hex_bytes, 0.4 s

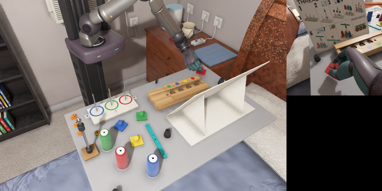R 331 691 969, 69 71 -12, -17 0 -99, 5, tips 15 32 124, 16 61 125, 7 44 70, -10 40 62, -21 40 55. Base. Camera 754, -1 68 73, 100 1 0

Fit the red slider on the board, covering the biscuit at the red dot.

700B5E53D68A78B9D7FFF8008008008008008008018027D280280B7D87F78087DC800800800
